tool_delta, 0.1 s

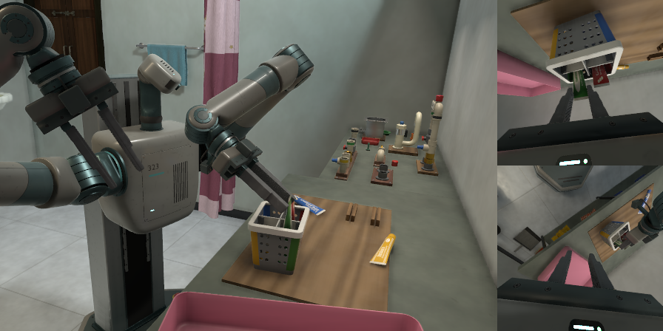R -206 217 620, 48 87 9, 75 -47 47, 42. L 91 322 762, 75 56 -36, 44 -1 90, 34. Base. Camera 486, 1 30 95, 100 -4 0

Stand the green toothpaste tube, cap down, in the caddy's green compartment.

R500500500500500500500 L516499511500500500496
